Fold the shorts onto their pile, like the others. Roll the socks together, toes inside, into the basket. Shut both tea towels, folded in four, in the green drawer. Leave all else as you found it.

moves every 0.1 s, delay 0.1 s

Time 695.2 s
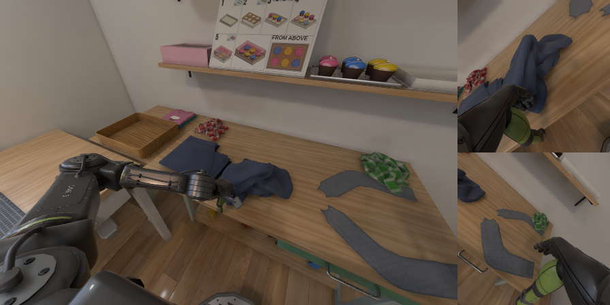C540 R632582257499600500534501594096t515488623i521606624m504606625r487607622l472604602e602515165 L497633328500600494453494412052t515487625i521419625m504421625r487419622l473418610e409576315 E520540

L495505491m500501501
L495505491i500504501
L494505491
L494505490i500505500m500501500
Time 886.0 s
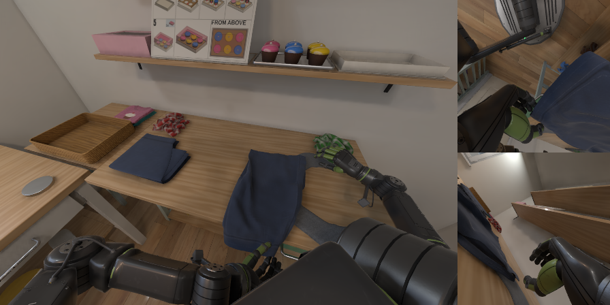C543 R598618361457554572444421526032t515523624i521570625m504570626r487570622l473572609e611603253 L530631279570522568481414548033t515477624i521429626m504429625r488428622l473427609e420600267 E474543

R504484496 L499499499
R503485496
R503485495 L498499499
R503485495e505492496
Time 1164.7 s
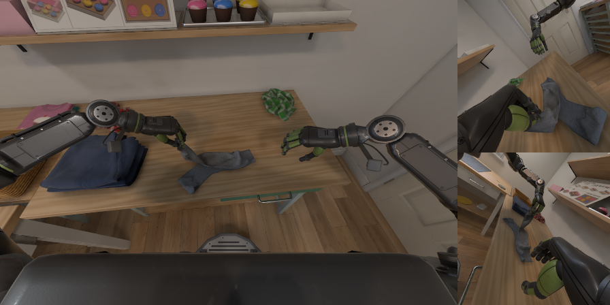C554 R556607321470595509409469527052t515513624i521580625m504581626r488581622l472582609e629578248 L458607331523597508407524471000t515458625i522448626m501450627r487453622l473451609e375565267 E500554

L500503485500492500500
L500503485500492500500
L499503486500492500500
L499503486500493500500
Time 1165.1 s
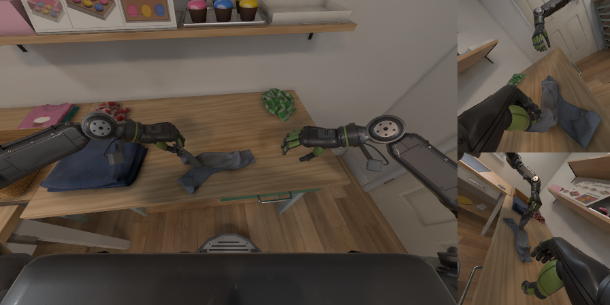C554 R556607321470595509409469527052t515513624i521580625m504581626r488581622l472582609e629578248 L458609326522597510411524461000t515458625i522448626m501450627r487453622l473451609e372563262 E500554

L500503486500493500500
L500503486500492500500
L500503486500492500500
L500503486500493500500
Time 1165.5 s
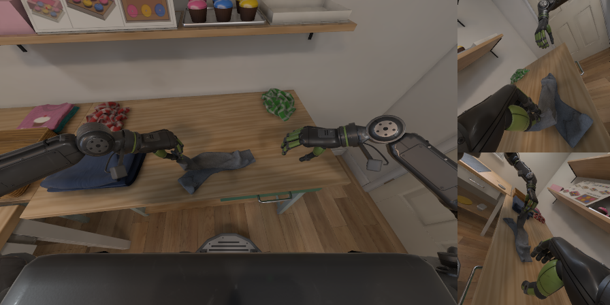C554 R556607321470595509409469527052t515513624i521580625m504581626r488581622l472582609e629578248 L457610321521597512416524451000t515458625i522448626m501450627r487453622l473451609e370561256 E500554

L499505487500493500500
L500506488500493500500
L500507488499493501500
L500507488499494501500
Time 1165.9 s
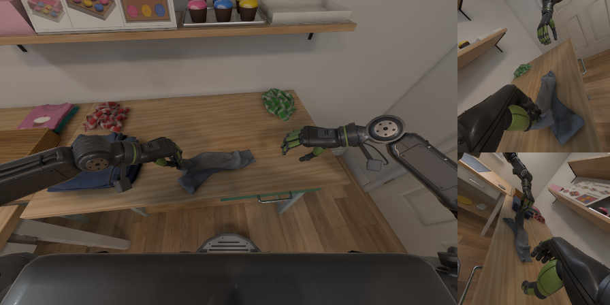C554 R556607321470595509409469527052t515513624i521580625m504581626r488581622l472582609e629578248 L457613316519597514422524443000t515458625i522447626m501450627r487453622l473451609e369560252 E500554

L500508488499494501500
L500507488500493501500
L500507488500493501500
L500507489500494500500
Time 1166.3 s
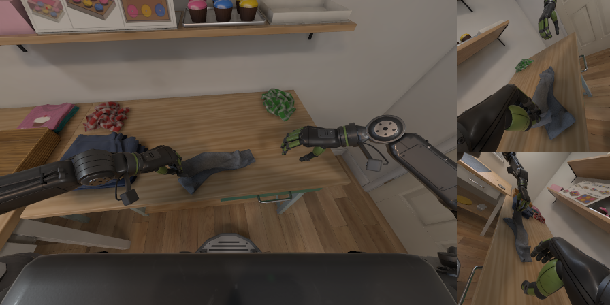C554 R556607321470595509409469527052t515513624i521580625m504581626r488581622l472582609e629578248 L457617311516598515427522435000t515458625i522447626m502451627r487453622l473451609e368560249 E500554

L500507489499494500500
L500507489499494501500
L499508492499495502500
L499508495498498502500
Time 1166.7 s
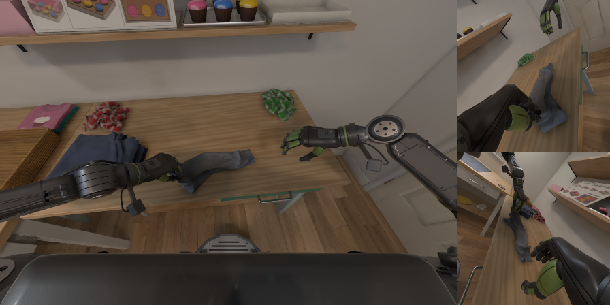C554 R556607321470595509409469527052t515513624i521580625m504581626r488581622l472582609e629578249 L457621306513598515433520428000t515458625i522447626m502451627r487453622l473451609e368561248 E500554

L499509496497499502500
L499510497497499502500
L499509497498499503500
L499509497498499503500
